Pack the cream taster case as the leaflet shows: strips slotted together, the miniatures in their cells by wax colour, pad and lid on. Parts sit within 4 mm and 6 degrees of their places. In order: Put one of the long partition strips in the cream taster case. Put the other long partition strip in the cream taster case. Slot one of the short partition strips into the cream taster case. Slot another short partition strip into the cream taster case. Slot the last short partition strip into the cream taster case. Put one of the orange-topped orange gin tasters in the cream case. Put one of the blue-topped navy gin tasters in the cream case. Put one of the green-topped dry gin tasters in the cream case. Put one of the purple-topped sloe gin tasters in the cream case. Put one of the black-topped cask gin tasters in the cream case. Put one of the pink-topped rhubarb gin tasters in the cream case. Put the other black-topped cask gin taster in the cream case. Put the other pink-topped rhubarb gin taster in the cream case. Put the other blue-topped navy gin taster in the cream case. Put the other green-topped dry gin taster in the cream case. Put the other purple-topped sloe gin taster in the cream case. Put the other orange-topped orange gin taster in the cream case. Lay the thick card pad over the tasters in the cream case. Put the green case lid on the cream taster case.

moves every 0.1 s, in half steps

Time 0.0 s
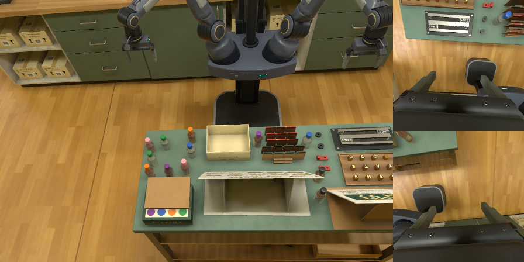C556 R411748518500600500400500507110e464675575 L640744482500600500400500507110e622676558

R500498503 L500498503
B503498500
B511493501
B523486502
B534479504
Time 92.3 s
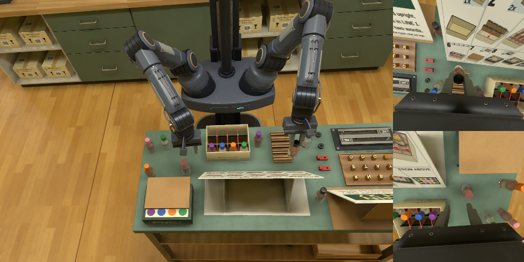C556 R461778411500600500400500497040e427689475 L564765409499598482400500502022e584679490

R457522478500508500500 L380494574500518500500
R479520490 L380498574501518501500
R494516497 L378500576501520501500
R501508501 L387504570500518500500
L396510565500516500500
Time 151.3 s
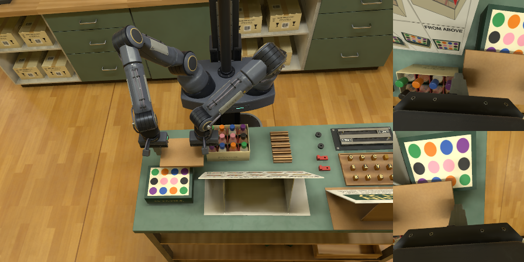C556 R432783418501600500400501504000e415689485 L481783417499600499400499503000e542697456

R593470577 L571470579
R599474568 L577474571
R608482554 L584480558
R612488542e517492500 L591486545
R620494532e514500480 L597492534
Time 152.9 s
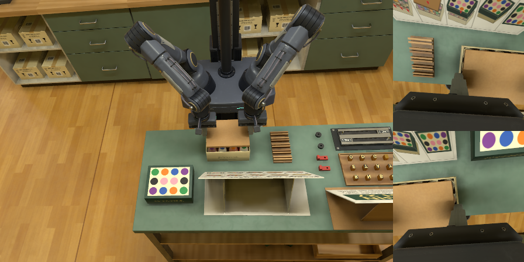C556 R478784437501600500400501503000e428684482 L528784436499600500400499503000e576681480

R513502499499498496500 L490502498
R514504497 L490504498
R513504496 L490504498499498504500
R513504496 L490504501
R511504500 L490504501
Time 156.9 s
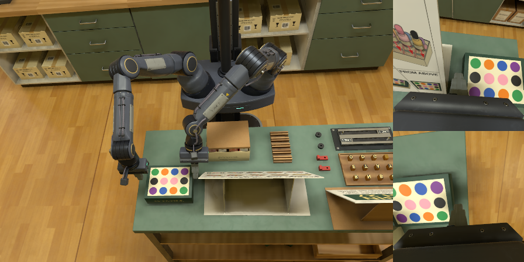C556 R410793393503600500400503503000e409708467 L468791390496587451400497503000e527701457

R503500503
R503498503
hold
hold
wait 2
R504496501 L504496501
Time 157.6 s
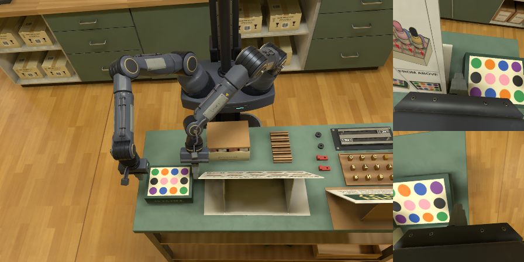C556 R410793393502600500400502503000e409708467 L468792390496587450400497503000e527701458

hold
L503498503
hold
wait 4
R503504500 L501504501
R501512499 L501512499
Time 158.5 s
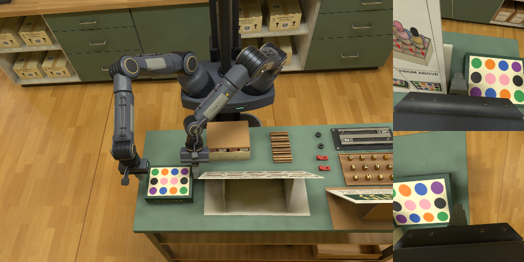C556 R411793393502600500400502503000e409708467 L468792390496587450400497503000e527701458

R501522496 L499524496
R503530494 L497532494
R507532496499500499500 L496534496
R509528497 L494528497
R511516500 L492518500
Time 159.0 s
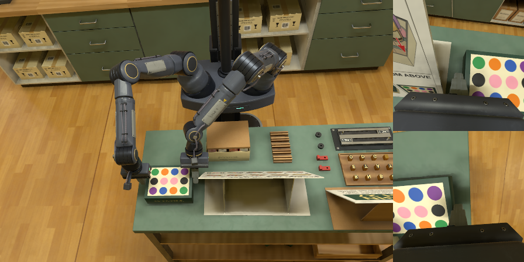C556 R411801391503600500400503503000e408712464 L467800388496587451400497503000e524706455

R514508500 L490508501
R514502500 L491502503
R513500502 L491500503
hold
L493500501499502501500
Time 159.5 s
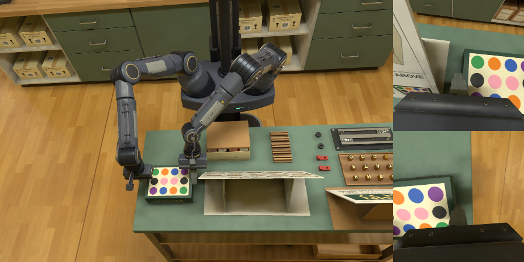C556 R413802391502600499400502503000e409712464 L466801388497587450400498503000e522707455

L494500503
hold
hold
R508494500 L496494504
R507488502 L496488504
R510472504 L498472507
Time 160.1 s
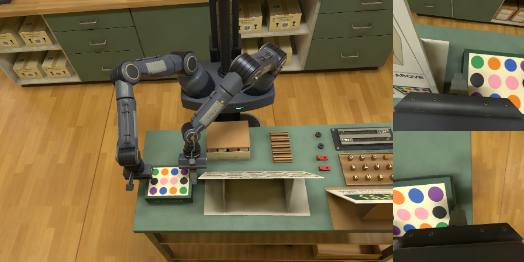C556 R413801391502600500400502503000e409712464 L466800388497587450400498503000e522707456

R513456510 L501456513
R517440523 L505440526
R522428534 L509428536
R527418549 L516418551
R532416559 L520416561e543444539
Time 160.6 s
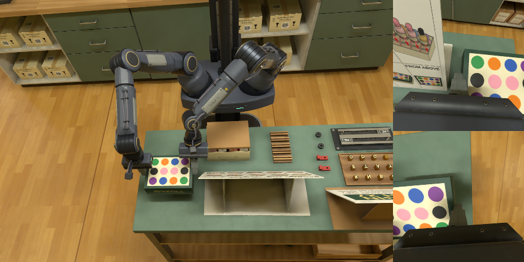C556 R416786397502600499400502503000e411701472 L468786394497586450400498503000e528697462

R536414566 L524414568e550444543
R540420564501498499500 L529420567501500501500
R553432560 L540432564
R565448556 L554448562
R585466554 L574468556
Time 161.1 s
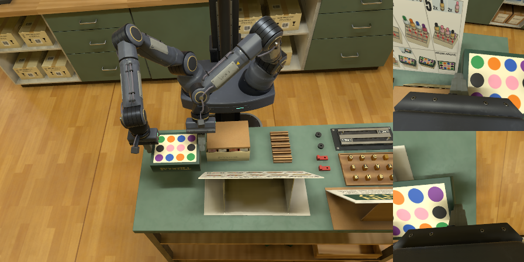C556 R426769413502600499400502503000e416688488 L479768410497587450400498503000e542683474

R597482548 L585482551
R607492547500498497500e517482520 L595492550
R609496547e515486513 L598496550
R609496547e518488507 L600498548499500501500
R611496546e520490500 L600498548
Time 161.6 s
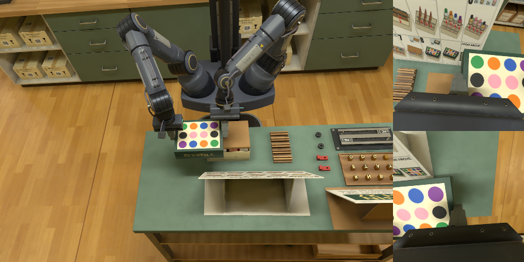C556 R450767424502600499400502502000e421683493 L503766422497586450400498503000e562675488

R611498546 L600498548
R607500544 L594500545501500501500
R594508540 L583508540
R574518531 L564518532
R552530522500498497500 L542532523
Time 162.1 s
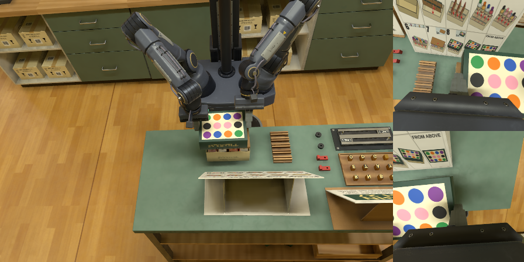C556 R473769434502600500400502502000e425681491 L526768432497586450400498502000e578674503

R534540515 L524540516500500500500
R518544507 L508544509
R510538504 L499538504
R506526503 L496528504
R504514501 L494516503
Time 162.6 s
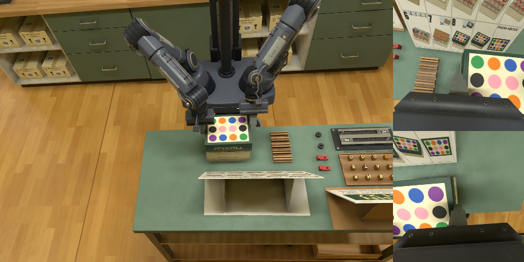C556 R477778436502600500400502501000e427683485 L530777434498587450400498502000e576674500

R506506503
R506502503
hold
hold
R501502501499500496500 L491498503499502499500
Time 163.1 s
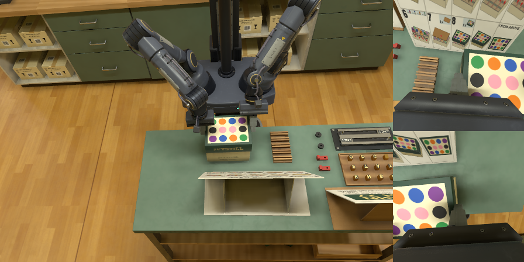C556 R477780436502600500400502501000e427684485 L530779434498587450400498502000e576674499

R497506503497500494500 L490498504499502496500
R496508501499500493500 L491498503499502496500
R499510501499500493500 L494500503500500497500
R501508501 L497502503
R503506503500500497500 L497504503
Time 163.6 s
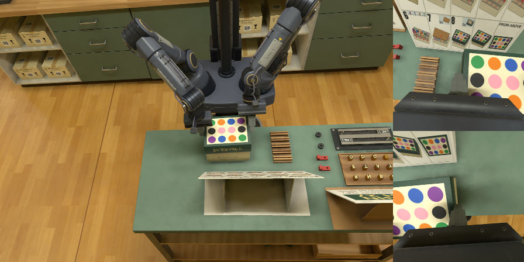C556 R476782436506600499400506502000e425684486 L529779434501586450400502501000e574674498

R506504503 L501502501
R510504502 L504500501
R510502502500500500500 L504500501
R507502502500500503500 L503504503500502503500
R507504502500500503500 L501508501500502506500
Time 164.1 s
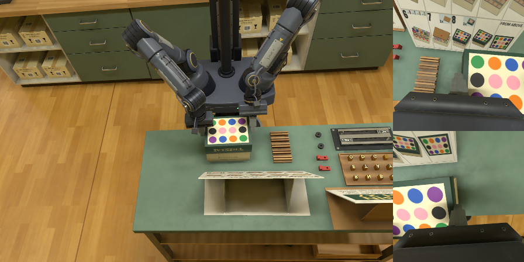C556 R477782436505600499400505502000e426684484 L530780434500587450400501502000e574674497

R507506502500500503500 L501512501500500506500
R506510503500500503500 L500516503499500504500
R503518503500500503500 L497520503
R501520501 L494520503500502503500
R500518503 L494516503
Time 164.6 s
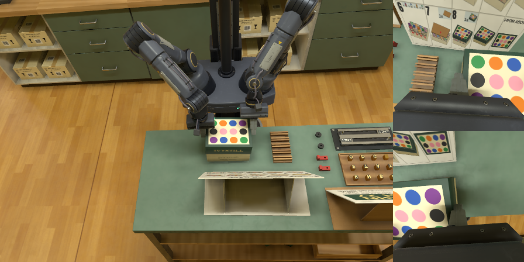C556 R477785436502600499400502502000e427685482 L530785434498586449400498502000e572674495

R503514503 L494510503
R503512503 L494506503
R501512501
hold
hold
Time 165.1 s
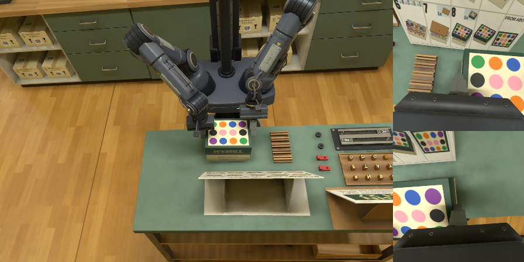C556 R477787436502600499400502502000e427685481 L530786434497586450400498502000e571675493

R504496501
hold
R504500501500498497500 L496498501500500500500
R504504501500498494500 L496498501500500497500
R504508501499498493500 L494498503500500494500
R506510500500500492500 L496498504500500494500
R506510500500500492500e486510494 L497498503500500494500
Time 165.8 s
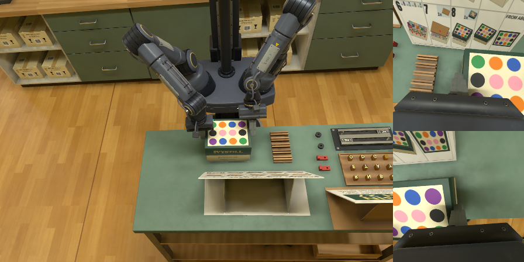C556 R476789436506600499400506502000e426686480 L530786434500587450400502502000e570675493

R506508500
R506504500499498496500
L497500503500500500500
hold
hold
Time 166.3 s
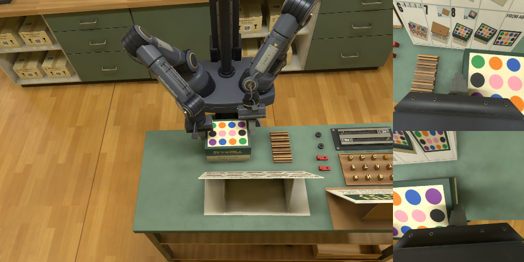C556 R476790436508600499400508501000e425687480 L529786434502587450400504502000e569675492

R503498503 L503498503
R499496501 L506496503
R494486503 L511486503
R489472503501500499540 L513474502500500500540
R487456504500500500540 L516456502500500500540
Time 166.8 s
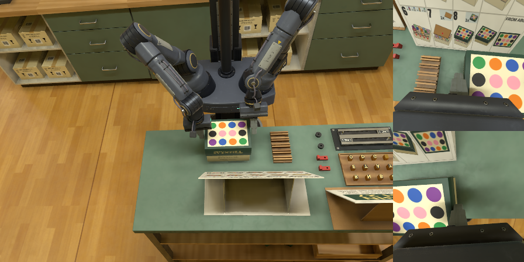C556 R475786436509600500400509501000e424686483 L531782434502587450400503502000e572674495

R486442505500500500540 L515442505500500500540
R480432514500500500540 L521432513500500500540
R474430522500500500540 L528430523500500500540
R470428529500500500540 L533426529500500500540
R470432532500500500540 L533432529500500500535
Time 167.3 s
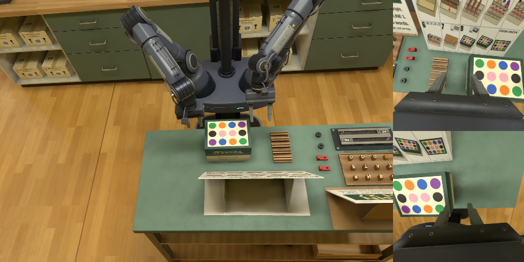C556 R469769441509600499400509501049e423680499 L538764439502587450400503502066e585675513

R475446526500500500538 L526448525
R484466518 L517466517
R491484508 L507484507
hold
hold
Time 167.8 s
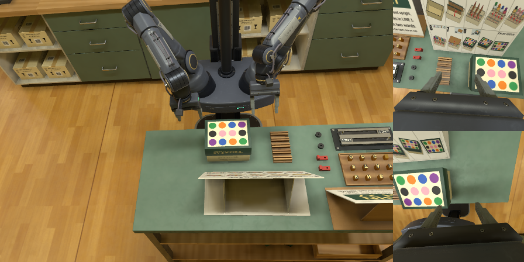C556 R466762444509600499400509501080e425677509 L541758441502587450400503502080e591678523

R501500501 L501500501
hold
hold
hold
hold
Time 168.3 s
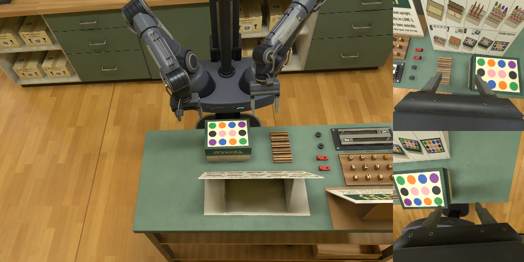C556 R466762444509600499400509501080e425677508 L541758441502587450400503502080e591678523

hold
hold
hold
hold
hold
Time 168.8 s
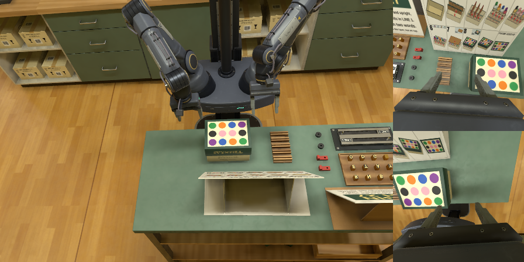C556 R466762444509600499400509501080e425677508 L541758441502587450400503502080e591678523

done
